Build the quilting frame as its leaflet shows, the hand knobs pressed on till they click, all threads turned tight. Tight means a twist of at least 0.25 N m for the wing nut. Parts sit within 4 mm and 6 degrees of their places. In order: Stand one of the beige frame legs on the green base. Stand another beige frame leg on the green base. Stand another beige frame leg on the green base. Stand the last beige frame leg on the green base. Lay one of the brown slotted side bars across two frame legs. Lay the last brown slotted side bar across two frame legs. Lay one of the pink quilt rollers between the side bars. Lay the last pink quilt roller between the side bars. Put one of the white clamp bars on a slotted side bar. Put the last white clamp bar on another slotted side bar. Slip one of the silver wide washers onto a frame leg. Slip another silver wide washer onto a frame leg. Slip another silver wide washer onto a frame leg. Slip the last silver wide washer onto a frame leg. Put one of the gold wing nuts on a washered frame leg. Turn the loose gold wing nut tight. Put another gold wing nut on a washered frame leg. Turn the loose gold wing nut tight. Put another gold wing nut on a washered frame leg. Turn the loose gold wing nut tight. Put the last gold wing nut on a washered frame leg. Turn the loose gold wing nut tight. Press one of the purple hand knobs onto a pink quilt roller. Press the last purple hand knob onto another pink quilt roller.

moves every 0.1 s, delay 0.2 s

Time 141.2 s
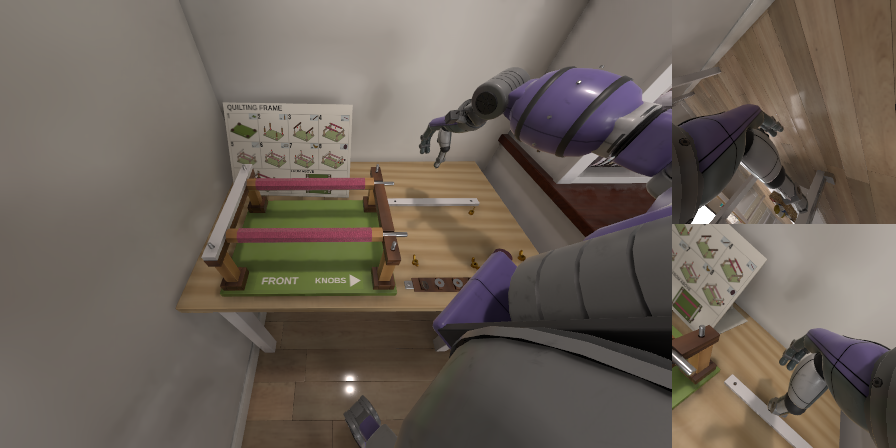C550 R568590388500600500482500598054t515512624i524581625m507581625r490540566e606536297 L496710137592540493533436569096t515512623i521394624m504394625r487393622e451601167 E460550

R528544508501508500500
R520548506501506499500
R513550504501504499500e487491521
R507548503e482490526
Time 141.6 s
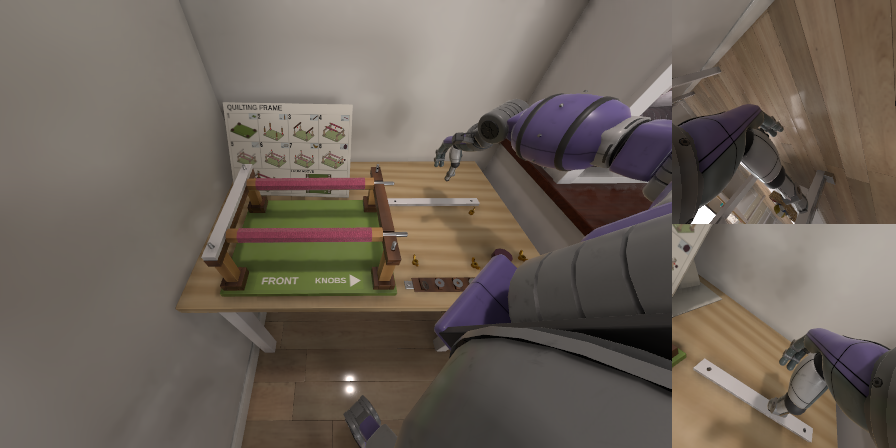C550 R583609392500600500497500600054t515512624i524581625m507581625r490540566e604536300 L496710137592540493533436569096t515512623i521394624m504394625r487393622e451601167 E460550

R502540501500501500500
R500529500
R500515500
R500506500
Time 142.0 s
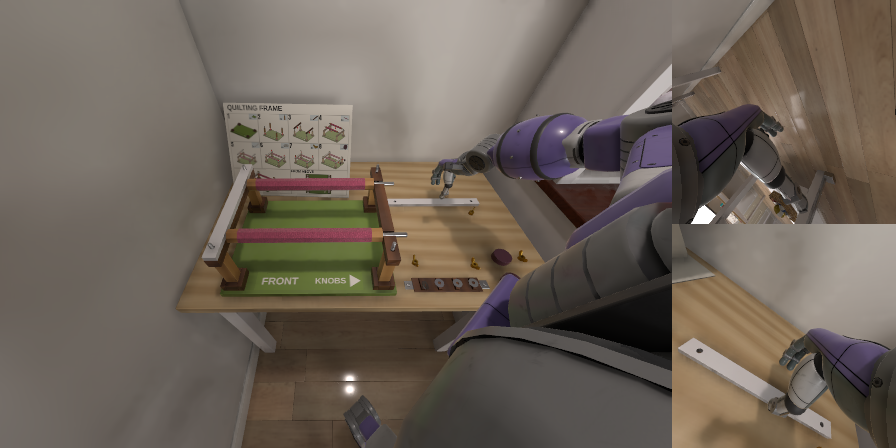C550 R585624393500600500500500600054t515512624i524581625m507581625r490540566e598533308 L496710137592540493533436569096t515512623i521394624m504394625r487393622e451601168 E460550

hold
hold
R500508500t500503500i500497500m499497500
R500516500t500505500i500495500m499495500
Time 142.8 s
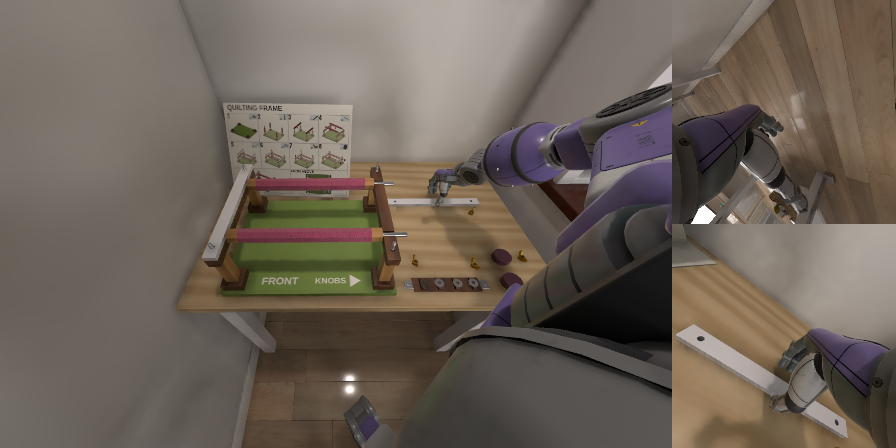C550 R585633393500600500500500600044t515517624i523576625m506576625r490540566e593534314 L496710137592540493533436569096t515512623i521394624m504394625r487393622e451601168 E460550

R501504500t500504500i500496500m500496500e497502501
Rt500504500i500496500m500496500e498501500
Rt500504500i500496500m500496500
Rt500504500i500496500m500496500
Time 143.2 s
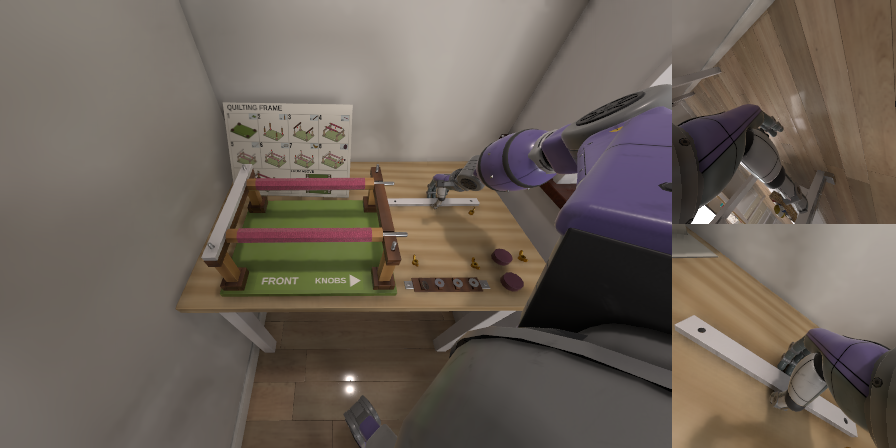C550 R585637393500600500500500600034t515522624i523570625m506570625r490540566e590537315 L496710137592540493533436569096t515512623i521394624m504394625r487393622e451601167 E460550

Rt500504500i500496500m500496500
Rt500504500i500495500m500495500
Ri500499500m500499500
Rt501511497i499496498m500496498r500500498
Rt501518495i499493498m500493497r500500497
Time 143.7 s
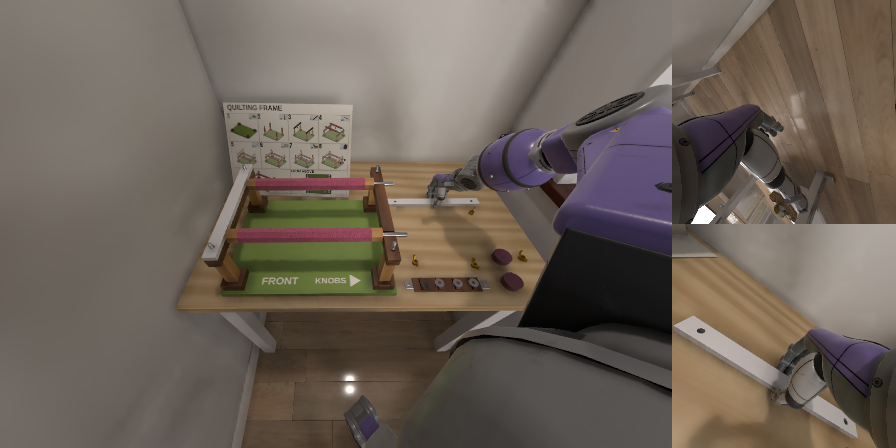C550 R585637393500600500500500600025t515525625i524565626m506566626r490540566e590537315 L496710137592540493533436569096t515512623i521394624m504394625r487393622e451601167 E460550

Rt502520494i499491497m500491496r500500497
Ri499489497m499490496r500500497
Rt501519494r500500497
R500498500r500500497
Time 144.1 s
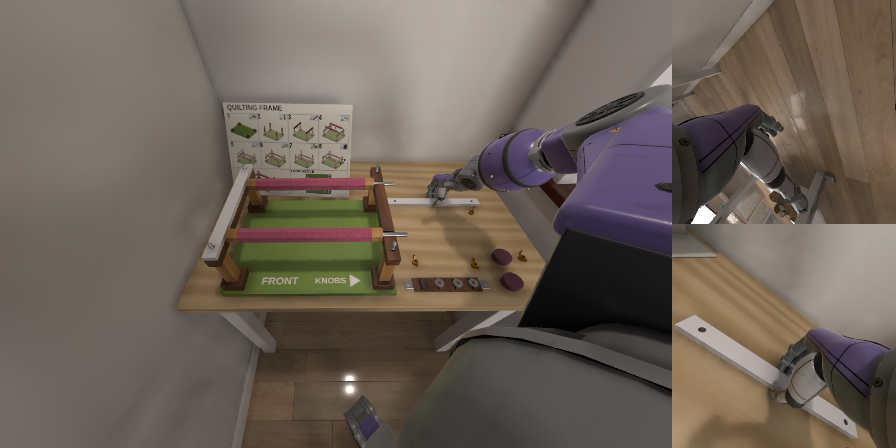C550 R585637393500600500500500600023t515528624i524565625m507565625r490540563e590537315 L496710137592540493533436569096t515512623i521394624m504394625r487393622e451601167 E460550

R500486500500498500500r500500497
R500471500500496500500
R501460499500491500500r500501498
R500457499500486500500
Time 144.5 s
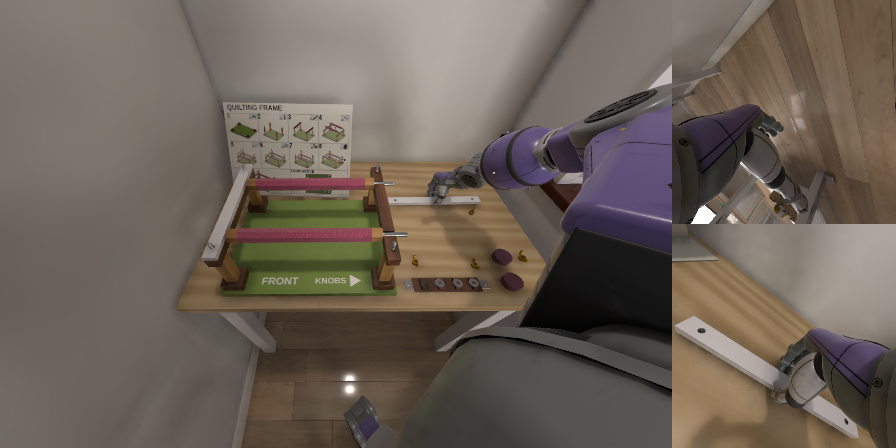C550 R585633393500600500498500600023t515527624i524565625m506565625r490540559e591536314 L496710137592540493533436569096t515512623i521394624m504394625r487393622e451601167 E460550

R500453500500482500500
R499451500500480500500r500501499
R498453498500480501500
R496454497500480501500
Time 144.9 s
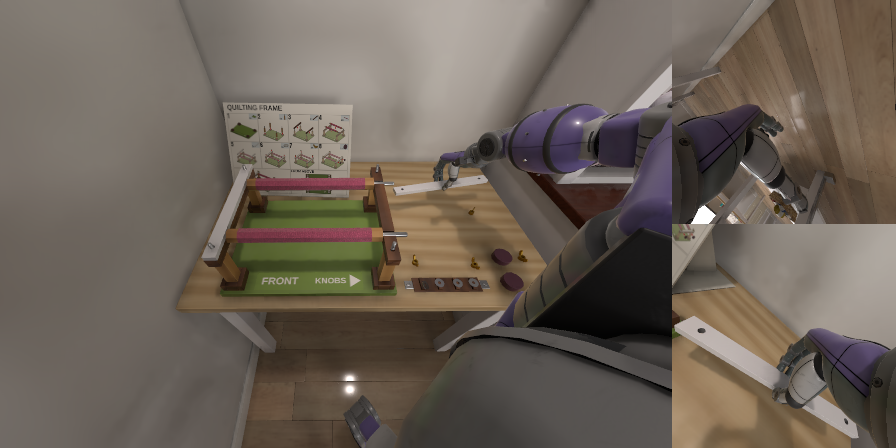C550 R585615393501600501478500598023t515527624i524565625m506565625r490541557e600532306 L496710137592540493533436569096t515512623i521394624m504394625r487393622e451601167 E460550

R493458494499480500500r500501499
R489465492499481500500
R485471489500481500500
R481475485500481500500
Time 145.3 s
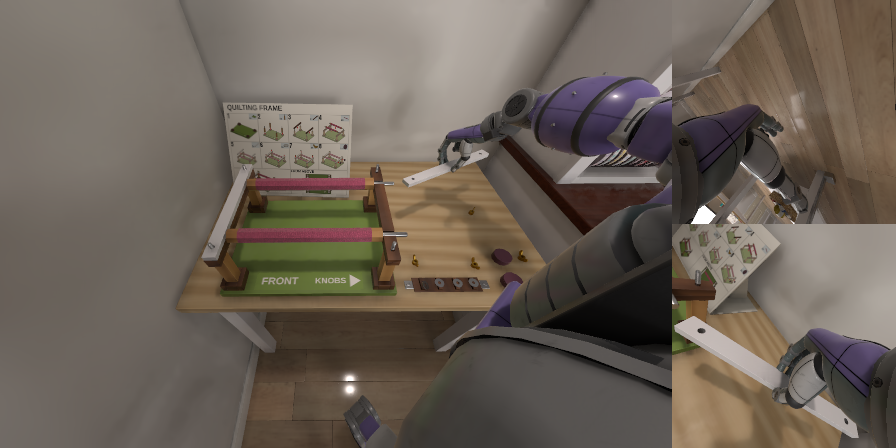C550 R583597391500600500451500587023t515527624i524565625m506565625r490543556e604530300 L496710137592540493533436569096t515512623i521394624m504394625r487393622e451601167 E460550

R476480481499481500500
R472486478499481500500
R467491475499481500500
R463495473500481500500
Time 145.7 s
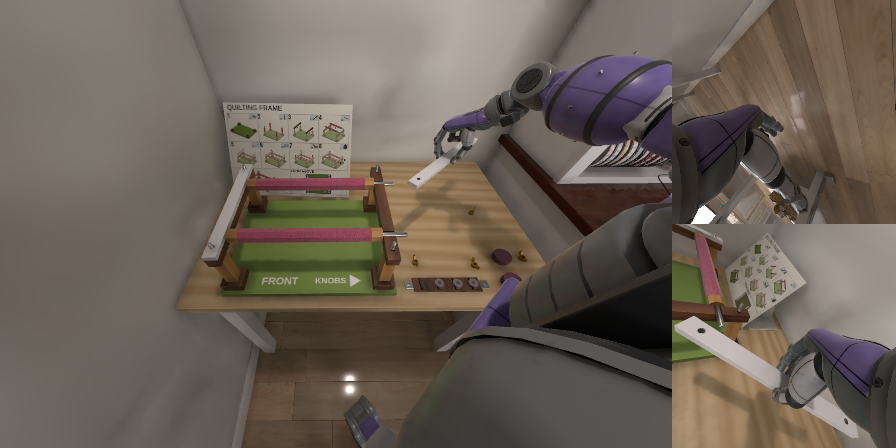C550 R573587383500600501427500569023t515527624i524565625m506565625r490543556e606530297 L496710137592540493533436569096t515512623i521394624m504394625r487393622e451601167 E460550

R462498471500481500500
R462499471499481500500
R461499470499481500500
R460499470499481501500
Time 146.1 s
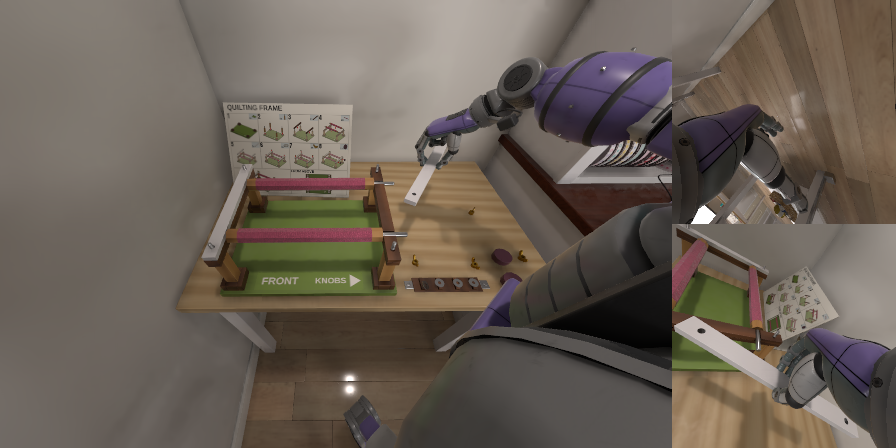C550 R557585372501600501411500546023t515527624i524565625m506565625r490543556e607529295 L496710137592540493533436569096t515512623i521394624m504394625r487393622e451601167 E460550

R460498470500481501500
R461498471500481500500
R462499471499481500500
R463500472499482500500
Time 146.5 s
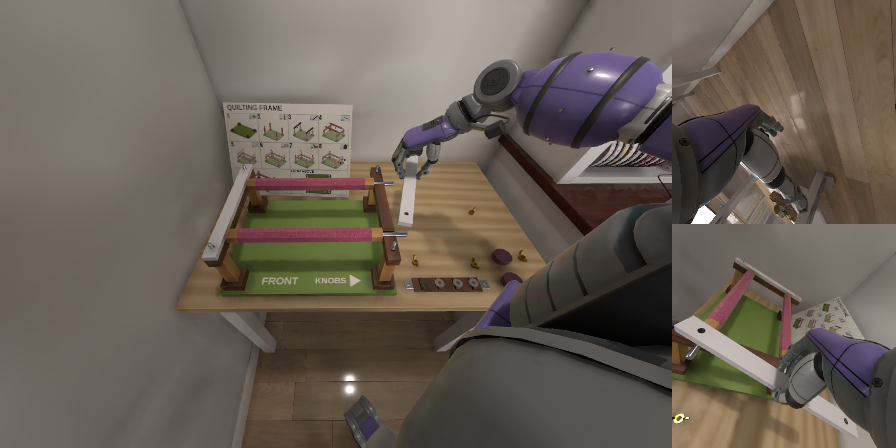C550 R541585359500600501402500521023t515527624i524565625m506565625r490543556e606529296 L496710137592540493533436569096t515512623i521394624m504394625r487393622e451601167 E460550

R472504479499486501500
R483509487500492501500
R493509494500496500500
R498504498
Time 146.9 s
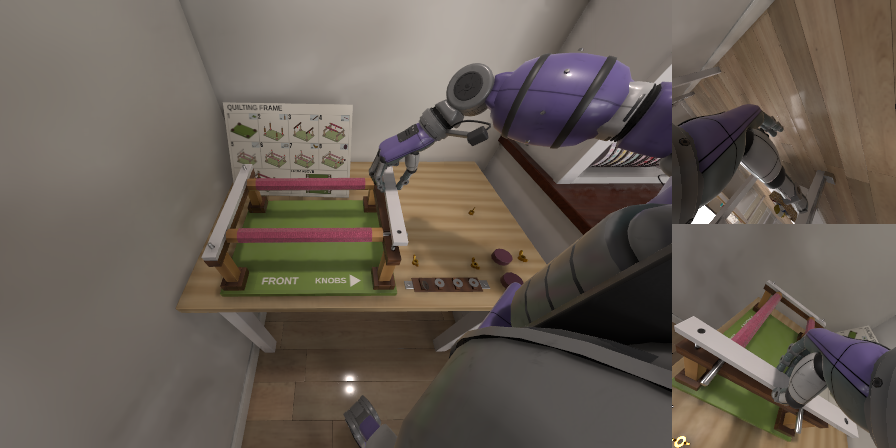C550 R529586350500600501400500501023t515527624i524565625m506565625r490543556e604529300 L496710137592540493533436569096t515512623i521394624m504394625r487393622e451601167 E460550

hold
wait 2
R500501500
R500502500499500501500
R500504500
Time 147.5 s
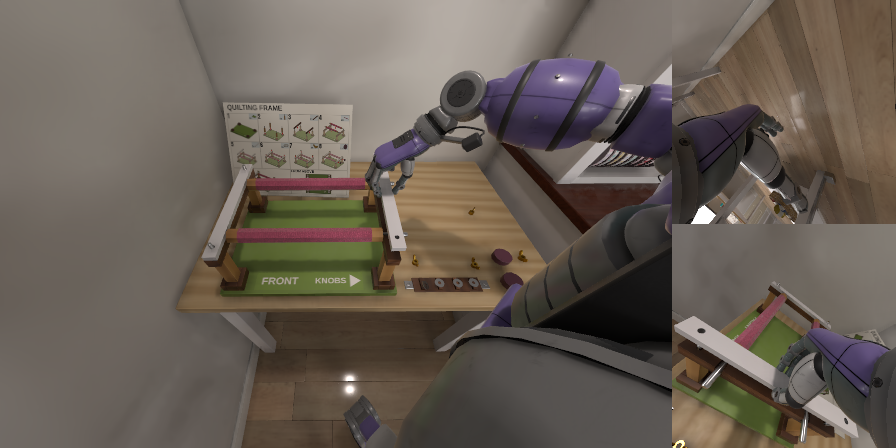C550 R529587350500600501400500500023t515527624i524565625m506565625r490543556e604529301 L496710137592540493533436569096t515512623i521394624m504394625r487393622e451601167 E460550

R499504501499500500500
R499504500
R500504500
R500505500
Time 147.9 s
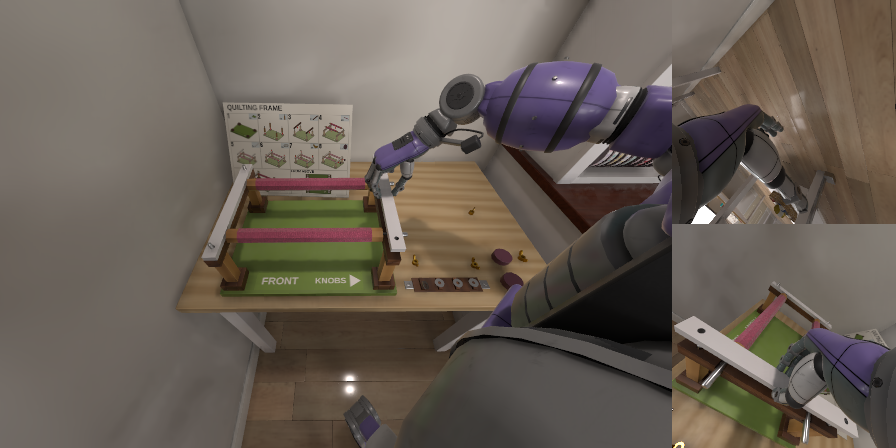C550 R528589350500600500400500499023t515527624i524565625m506565625r490543556e603529301 L496710137592540493533436569096t515512623i521394624m504394625r487393622e451601167 E460550

R500505500
R500504500
hold
hold
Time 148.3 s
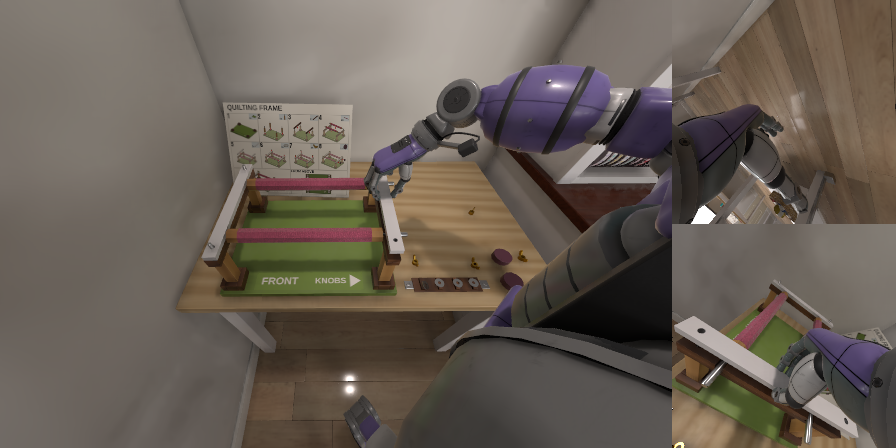C550 R528591350500600499400500499023t515527624i524565625m506565625r490543556e603529302 L496710137592540493533436569096t515512623i521394624m504394625r487393622e451601167 E460550

hold
R500505500
R500511500
R500514499
R500512500
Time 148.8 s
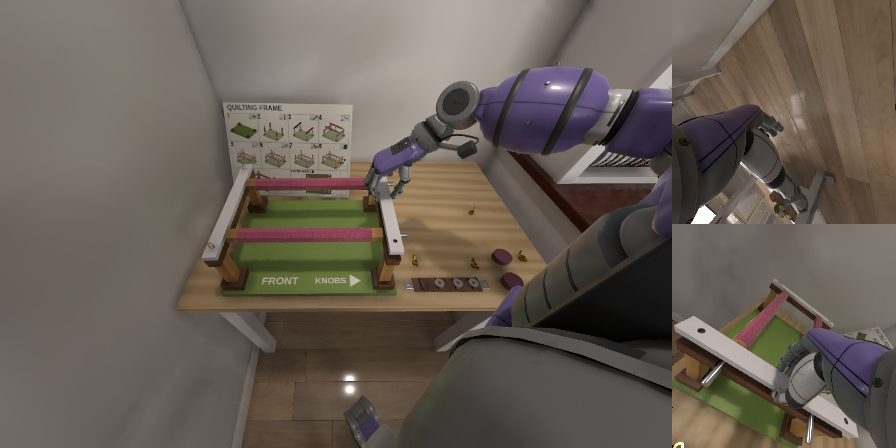C550 R528593350500600499400500499023t515527624i524565625m506565625r490543556e603529302 L496710137592540493533436569096t515512623i521394624m504394625r487393622e451601167 E460550

R501507500
hold
hold
Rt501515496i499492498m500493498
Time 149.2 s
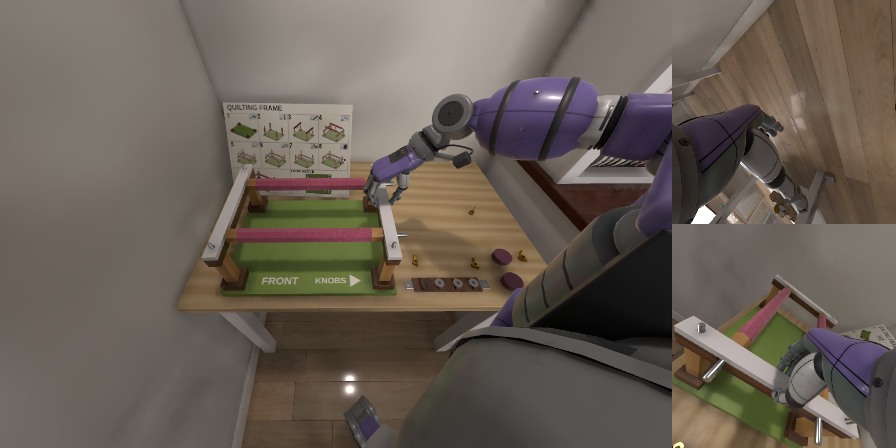C550 R528596350500600499400500499023t515527624i524565625m506565625r490543556e602529303 L496710137592540493533436569096t515512623i521394624m504394625r487393622e451601167 E460550

R500500500t500505499i500497499m500498499
Rt500499500i500501500m500501500
R500498500t500499500i500501500m500501500
R500489500t500499500i500502500m500502500
R500479500t500498500i500502500m500502500e504503497
R500472500t500495500i500506500m500506500r500499502
R500470500t500491500i500509500m500509500r500499505
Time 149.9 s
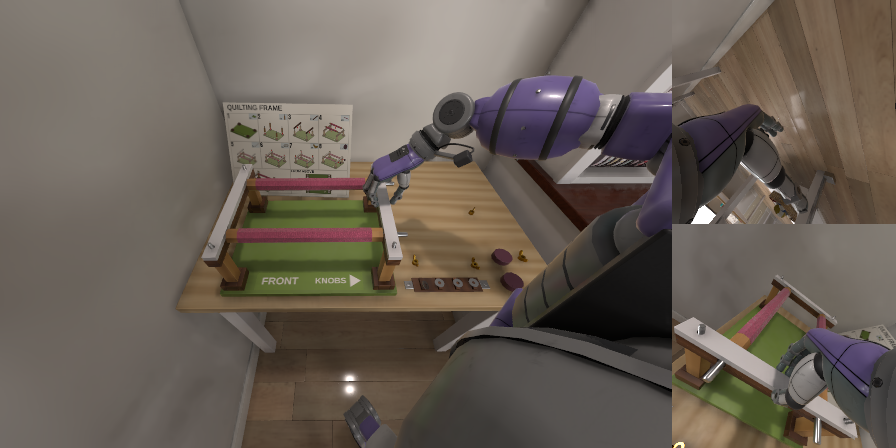C550 R528593350500600499400500500027t515525624i524567625m506568625r490543556e603529302 L496710137592540493533436569096t515512623i521394624m504394625r487393622e451601167 E460550

R500480500t500493500r500499505
Rr500499506
Rr500499505
Ri500501500r500499504
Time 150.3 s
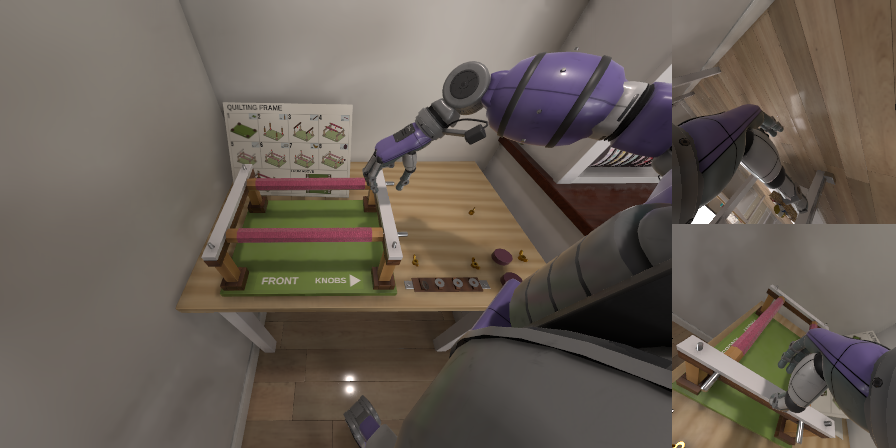C550 R529584350500600499400500500044t515517624i524576625m506576625r490542561e604529301 L496710137592540493533436569096t515512623i521394624m504394625r487393622e451601167 E460550

hold
Rt500497501i499505501m500496498
Rt500488502i497514502m499480488
Rt500479500i495522500m499472472
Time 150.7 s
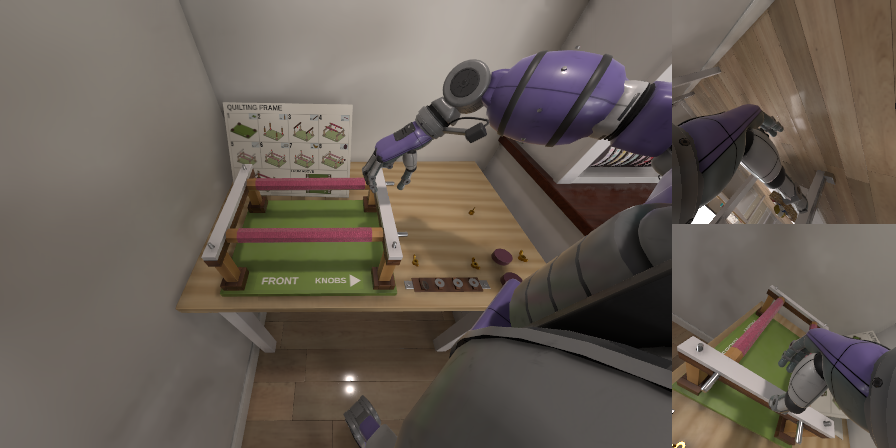C550 R529584350500600499400500500047t515516625i524579626m506576624r490540566e604529301 L496710137592540493533436569096t515512623i521394624m504394625r487393622e451601167 E460550

Rt500477498i494521498m500474459
Rt500484497i494513497m501488465
Rm501496484
Rm501499494
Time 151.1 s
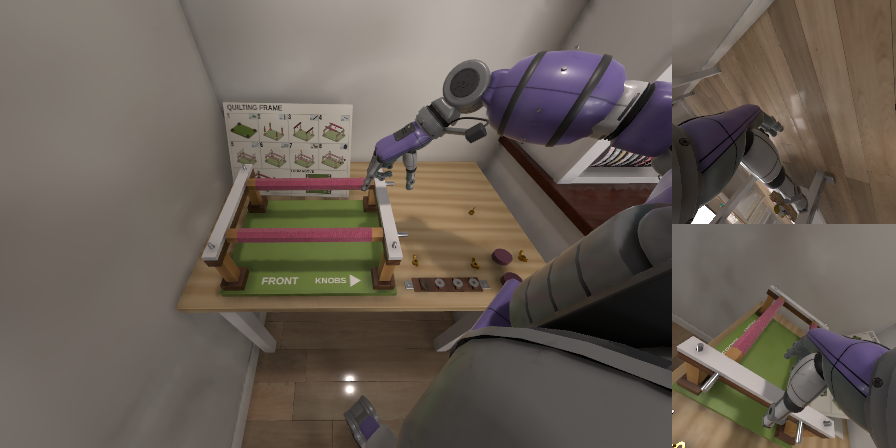C550 R528584350500600499400500500066t515492624i518603625m505545587r490540566e604529301 L496710137592540493533436569096t515512623i521394624m504394625r487393622e451601167 E460550

Rm500500497
hold
hold
hold
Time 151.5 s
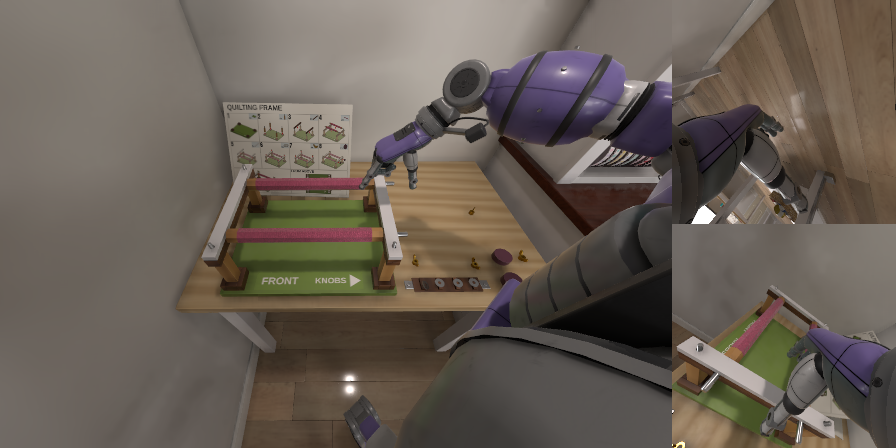C550 R528584350500600499400500500071t515488623i515605624m506544575r490540566e604529301 L496710137592540493533436569096t515512623i521394624m504394625r487393622e451601167 E460550

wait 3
R515505500500497500500t500508501i500497501
R531511501500494500500t500514501i500492501
R544516501500491501500t500514499i500489501
R550518499499489501500t500512493i500488498
R553519496499488501500t501512486i500487490
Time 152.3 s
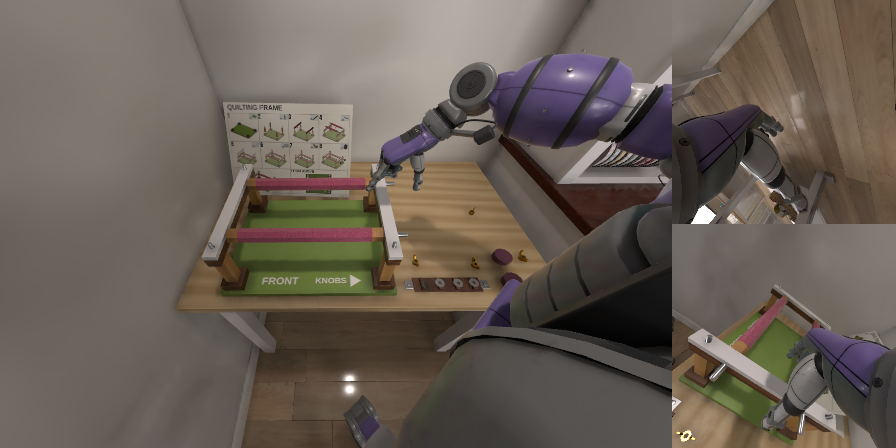C550 R534586350500600500400500496061t515496624i515601625m506544575r490540566e605529299 L496710137592540493533436569096t515512623i521394624m504394625r487393622e451601167 E460550

R552520492500488501500t501510485i501487483e508504486
R549520485500488501500t501510490i501489486e508505484
R547520478500487501500t500505495i501490493e509504481
R543520471500487500500i500497498
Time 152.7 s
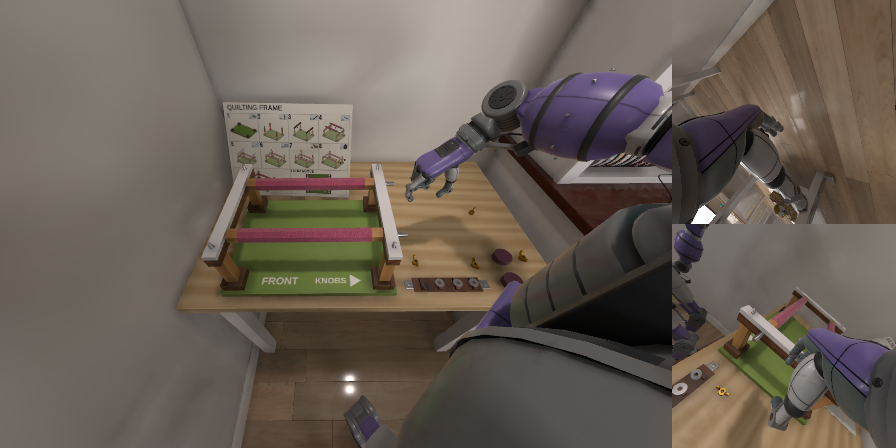C550 R558595348498600499403497477032t516514609i516579611m506544575r490540566e609531291 L496710137592540493533436569096t515512623i521394624m504394625r487393622e451601167 E460550

R539519466499488500500t501504499i501496499
R535520462499489500500t500503499m500500499
R532524460500489501500t500501500i500498500
R527531462500490501500i500499500
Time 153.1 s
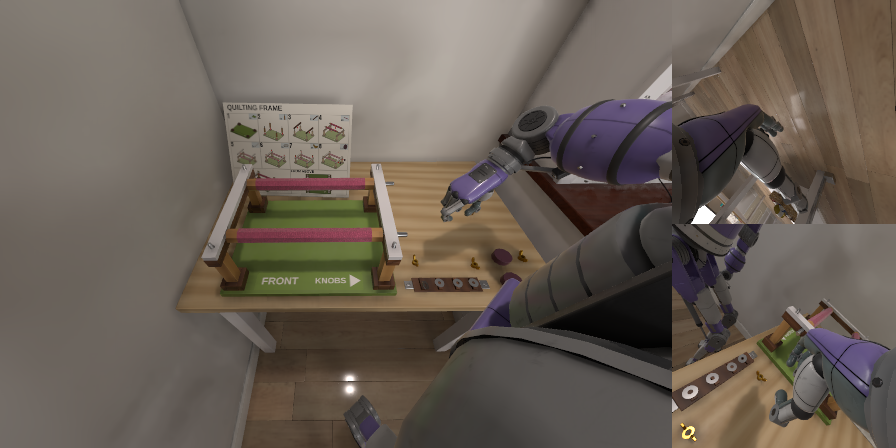C550 R575603335496600498408496461023t516520606i517573607m506544575r490540566e613531282 L496710137592540493533436569096t515512623i521394624m504394625r487393622e451601167 E460550

R522538468499492500500t501504499i501495498m500500498r500500498e503508489
R516545478499494500500t500501500i500499500m500500501r500500501
R511547486500496500500t500501500i499502501m500500501r500500501
R505540494
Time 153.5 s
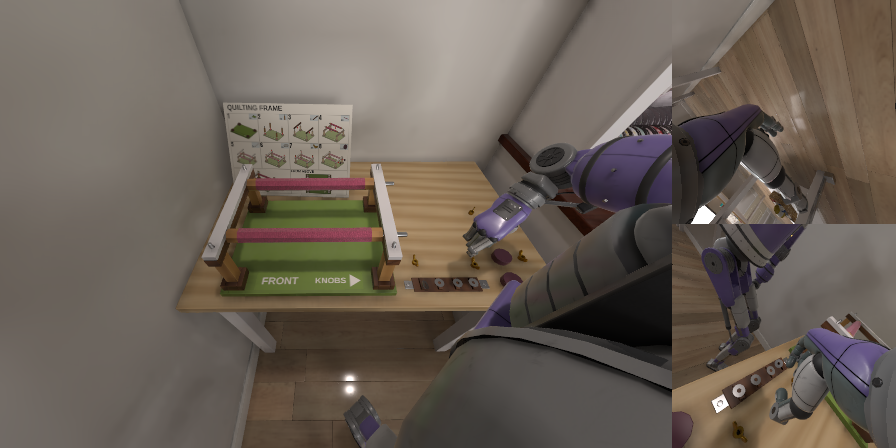C550 R585614322496600497414495450020t516521606i517570607m506544573r490540565e614532277 L496710137592540493533436569096t515512623i521394624m504394625r487393622e451601168 E460550

R502529498
R500515500
hold
hold
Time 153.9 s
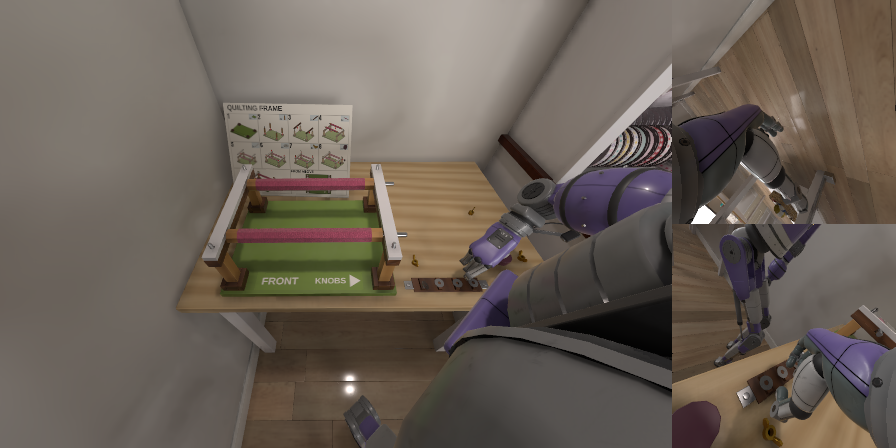C550 R588632318495600497415495447020t516523606i517572608m506544574r490540566e612538282 L496710137592540493533436569096t515512623i521394624m504394625r487393622e452601168 E460550

hold
Re501506496
Re501516489
Re501524483
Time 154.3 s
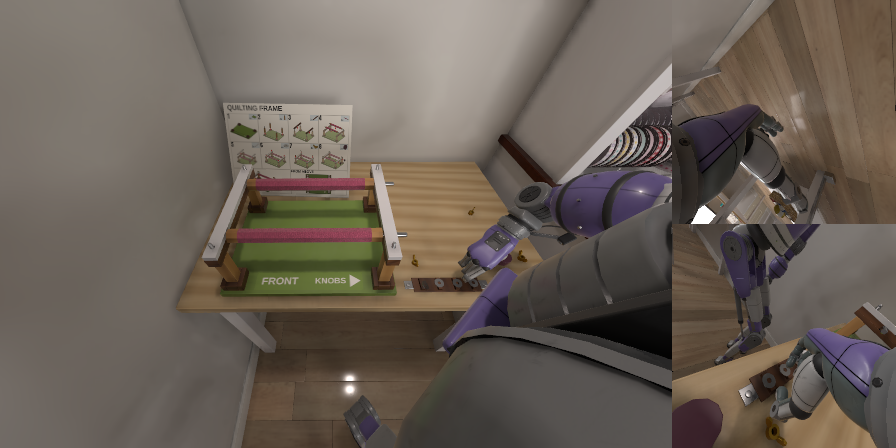C550 R588632318496600497415495447020t516523606i517572608m506544574r490540566e613539281 L496710137592539493533436569096t515512623i521394624m504394625r487393622e451601167 E460550

Re499529481
Re497530482 Le497500499
Re495530484
R500500500500499500500e493530485
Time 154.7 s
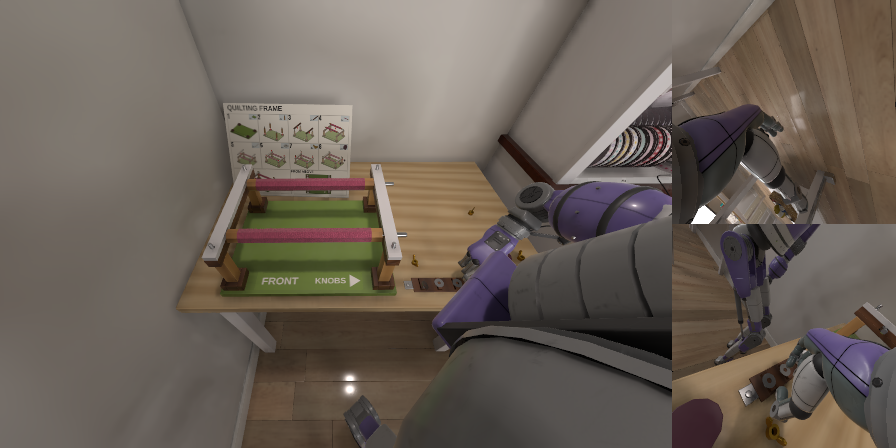C550 R587633318495600497415495447020t516523606i517572608m506544574r490540566e613547275 L496710137592540493533436569096t515512623i521394624m504394625r487393622e452601168 E460550

Re490532487
Re488532489
Re489525492
hold
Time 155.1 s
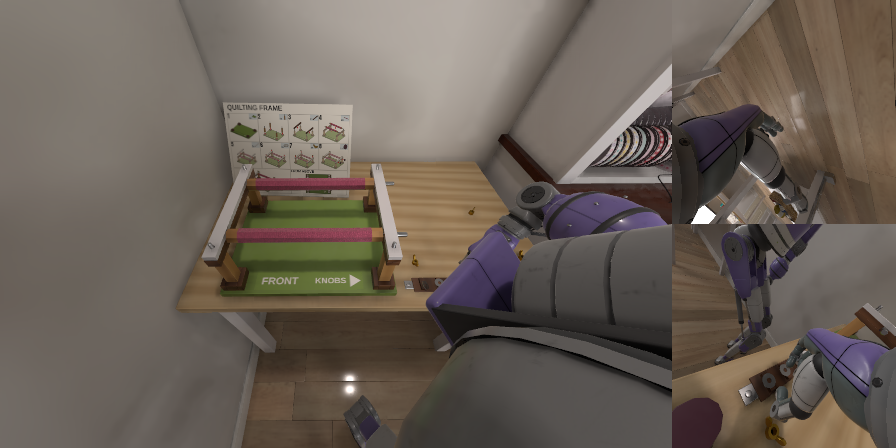C550 R588632318495600497416495446020t516523606i517572608m506544574r490540566e609562268 L496710137592540493533436569096t515512623i521394624m504394625r487393622e451601167 E460550

hold
hold
R501506497e502497500
R503511494500501500500e504493500
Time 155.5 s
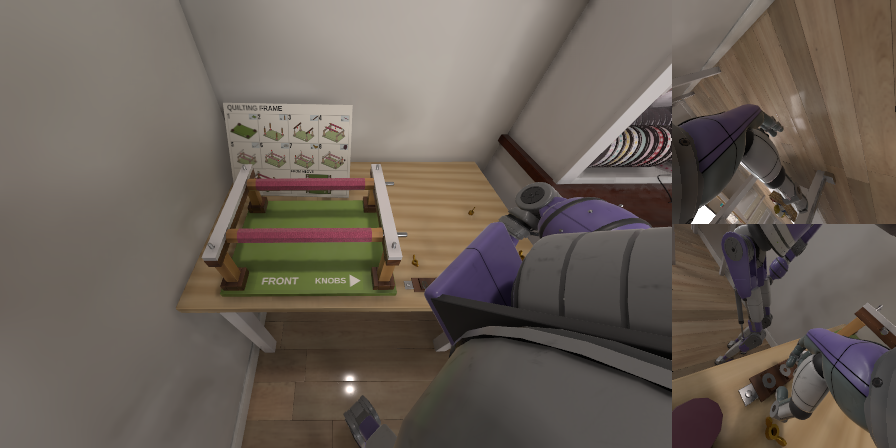C550 R588632318495600497416495446020t516523606i517572608m506544574r490540566e607565267 L496710137592540493533436569096t515512623i521394624m504394625r487393622e451601168 E460550

R504514494e504492501
R503513496e502496503
R501511497e501498503
R500508499e501497504
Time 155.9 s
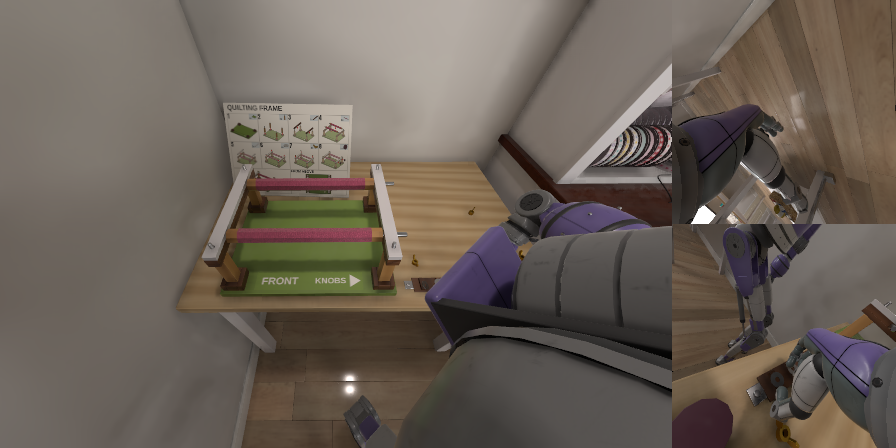C550 R589637316495600497415495447020t516523606i517572608m506544574r490540566e608563267 L496710137592539493533436569096t515512623i521394624m504394625r487393622e451601167 E460550

hold
hold
hold
Rt500502500i500497500
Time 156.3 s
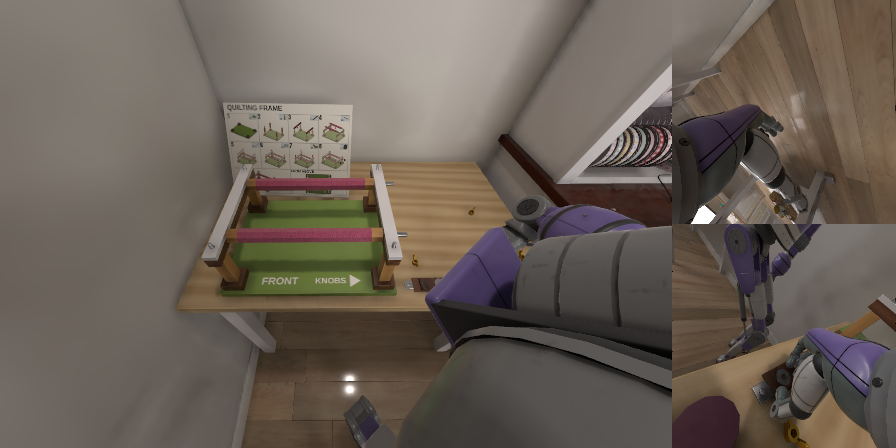C550 R589639316496600497415495447020t516523606i517572608m506544574r490540566e609562268 L496710137592540493533436569096t515512623i521394624m504394625r487393622e451601167 E460550

Rt501504500i501495500
Rt501504500i501495500
Rt501503500i501495500
Ri500495500
Rt500502500i500495500
Rt500502500i500495500
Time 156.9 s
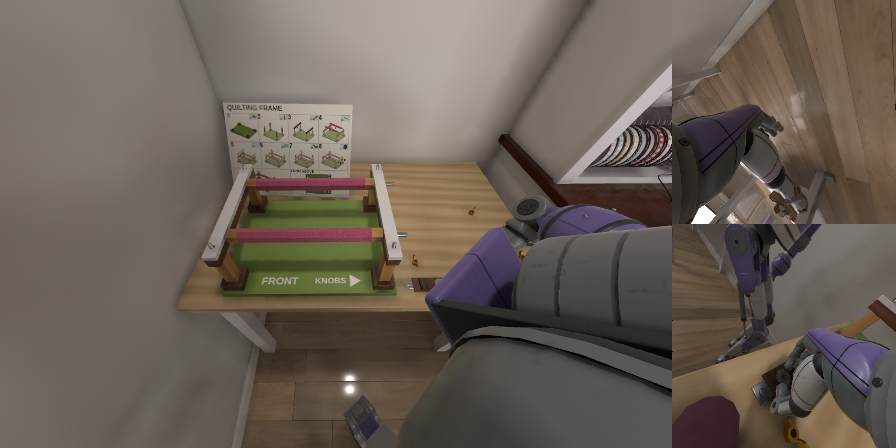C550 R589639316495600497415495447013t517527606i518566608m506544574r490540566e609562268 L496710137592540493533436569096t515512623i521394624m504394625r487393622e451601167 E460550

Rt500503500i501495500
Rt500501500i500498499
Rt500503499i501497498m500500497r500500497
hold
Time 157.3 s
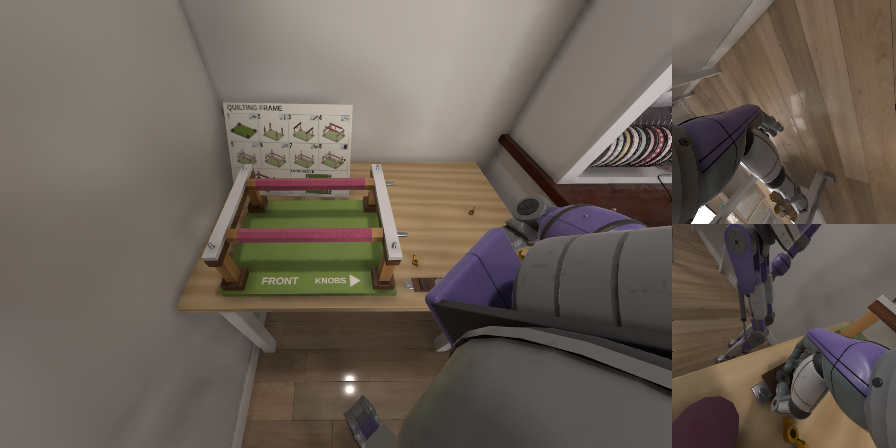C550 R589639316495600497415495447010t517528606i518562609m506544574r490540566e609562268 L496710137592540493533436569096t515512623i521394624m504394625r487393622e451601167 E460550

Rt500504499i501495498m500500497r500500497
Rm500500497r500500497
hold
Rm500500497r500500497
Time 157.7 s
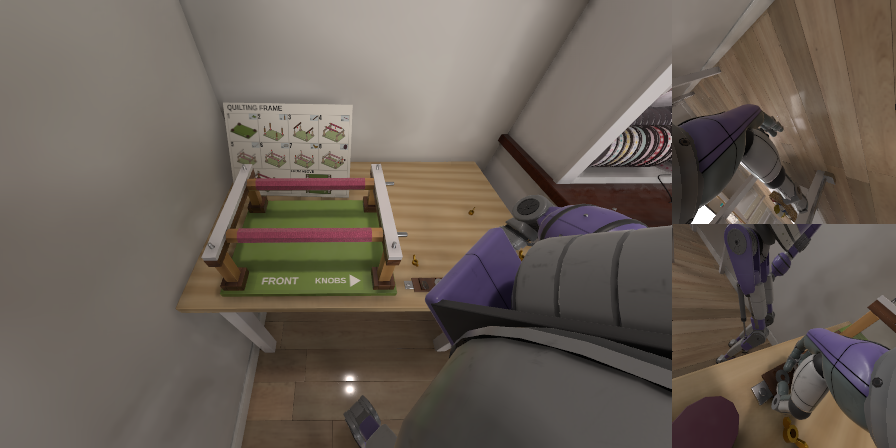C550 R589639316495600497415495447008t517530606i518563608m506544571r490540563e609562268 L496710137592540493533436569096t515512623i521394624m504394625r487393622e451601167 E460550

R500499500
R497489504500502500500m500500497r500501498
R492477510500504500500
R483471522500509500500
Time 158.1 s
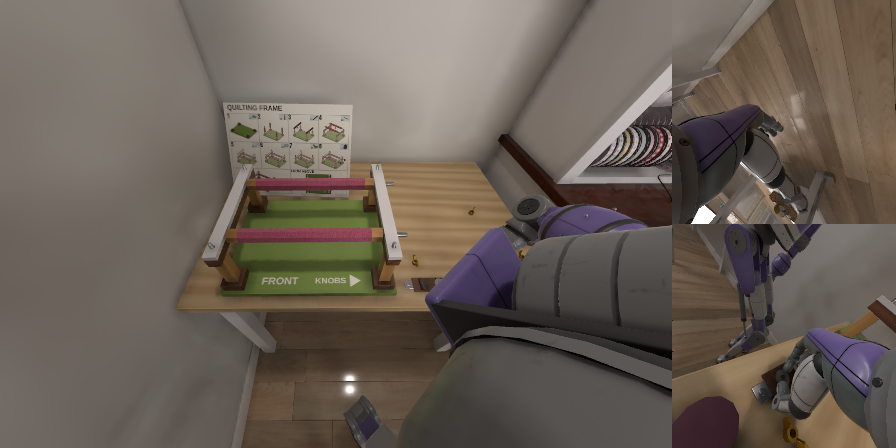C550 R589639316496600497415495447008t517530607i518563608m506544568r490541560e609562268 L496710137592540493533436569096t515512623i521394624m504394625r487393622e451601167 E460550

R475472532500514500500m500501499r500501498
R471474537500516500500
R470474538500516500500
R471473538500516500500e498491523
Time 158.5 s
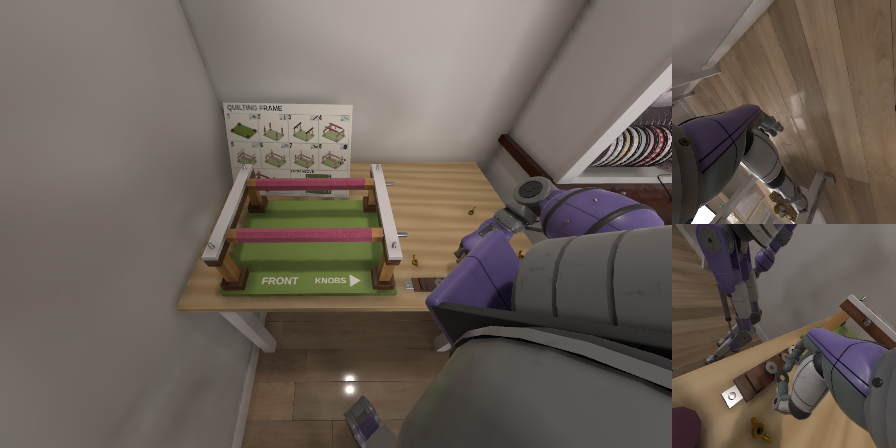C550 R582629324496600498409495458009t517530607i518562608m506544565r490542558e609559271 L496710137592540493533436569096t515512623i521394624m504394625r487393622e451601168 E460550

R470473539500516501500e500481525
R471474538500516500500e500476526
R470474538500517500500e499472526
R470474537501517500500
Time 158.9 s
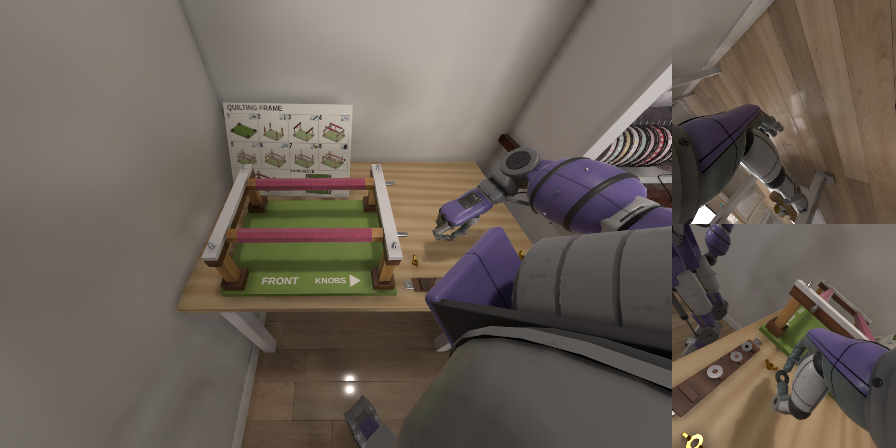C550 R570617340495600498402495480009t517530607i518562608m506545565r490542557e609555280 L496710137592540493533436569096t515512623i521394624m504394625r487393622e451601167 E460550

R471474537501516501500e494479525
R470473539501516501500e491477528
R470474538500516500500e489481526
R470474538501516500500e487484526
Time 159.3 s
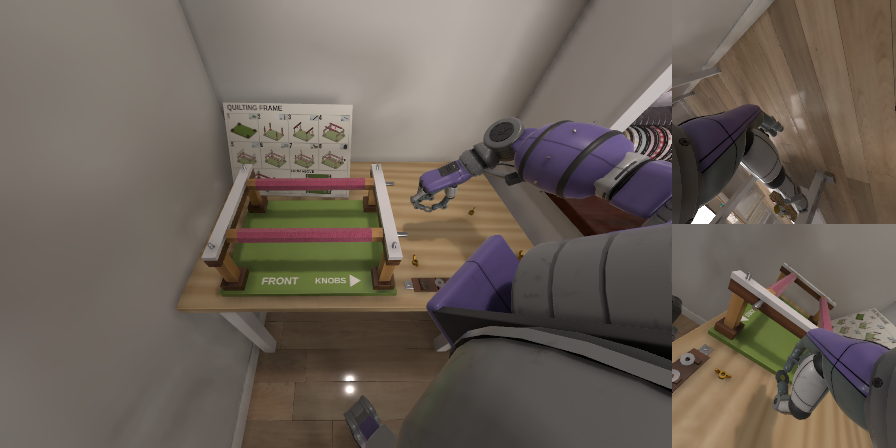C550 R558606356495600500400495503009t517530607i518562608m506545565r490542557e607545291 L496710137592539493533436569096t515512623i521394624m504394625r487393622e451601167 E460550

R471473538501517500500e486481526
R471474537501516500500
R470475537500516500500
R471483537501516500500
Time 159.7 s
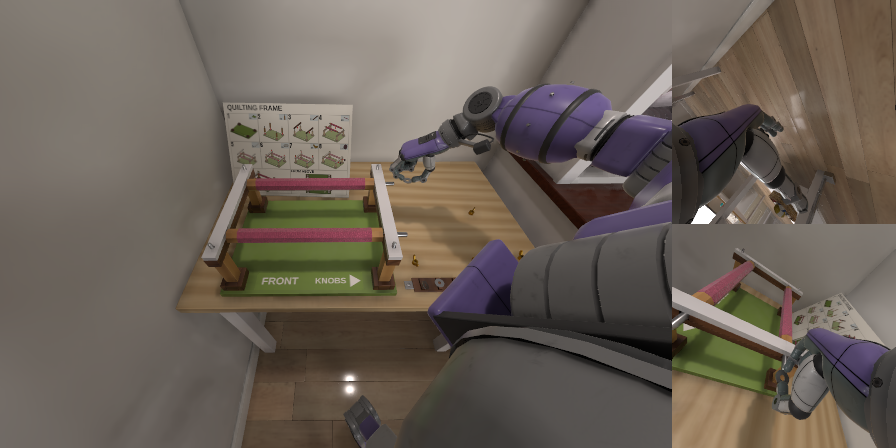C550 R544594373495600501404495529009t517530607i518562608m506545565r490542557e600534305 L496710137592540493533436569096t515512623i521394624m504394625r487393622e451601167 E460550

R473494535501515500500
R483508522501509500500
R493517509501504500500
R500515502
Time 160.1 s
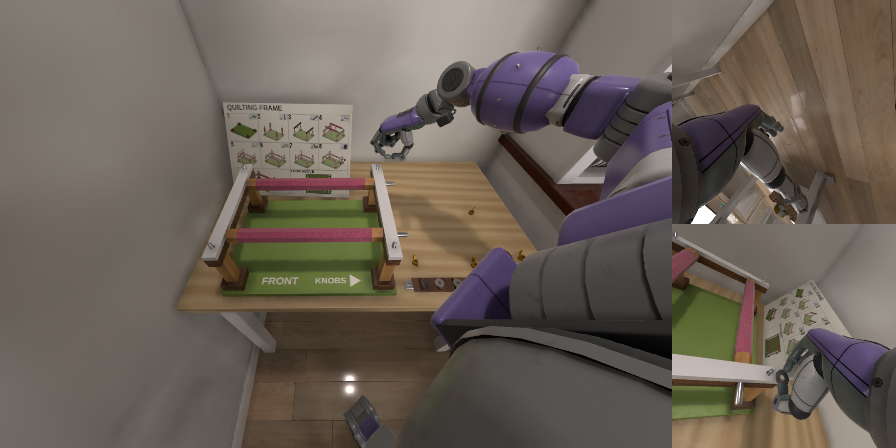C550 R533588387495600502412495547009t517530607i518562608m506545565r490542557e593529313 L496710137592540493533436569096t515512623i521394624m504394625r487393622e451601167 E460550

hold
R501501500500500500500t501503497
hold
hold
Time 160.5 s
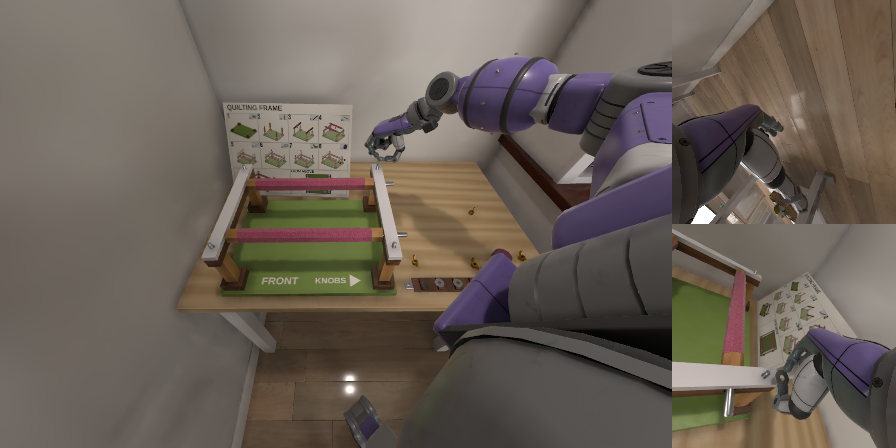C550 R531593389496600503414495550009t517530607i518562608m506545565r490542557e590529316 L496710137592540493533436569096t515512623i521394624m504394625r487393622e451601167 E460550

R500500498
R498500496501500500500
R497500495502500501500
R497500494503500501500
